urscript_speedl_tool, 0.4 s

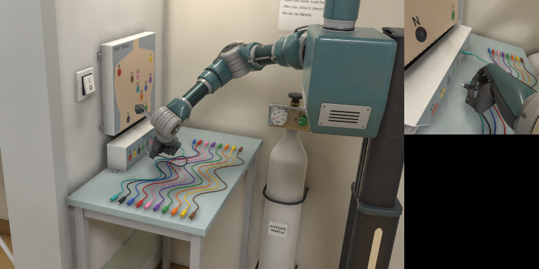R -129 628 1418, -38 91 17, 41 1 91, 1, tips 18 35 106, 19 55 108, 6 45 62, -10 43 56, -22 42 51. Base. Camera 656, 2 36 93, 100 -4 0

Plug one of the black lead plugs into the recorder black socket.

speedl(in_tool([0.000, 0.000, 0.003, 0.00, 0.00, 0.00]), a=5)
rq_move(255)
set_thumb([0.000, 0.000, 0.000])
set_index([0.000, 0.000, 0.000])
set_middle([0.000, 0.000, 0.000])
set_ring([0.000, 0.000, 0.000])
set_little([0.000, 0.000, 0.000])
set_base([0.000, 0.000, 0.000])
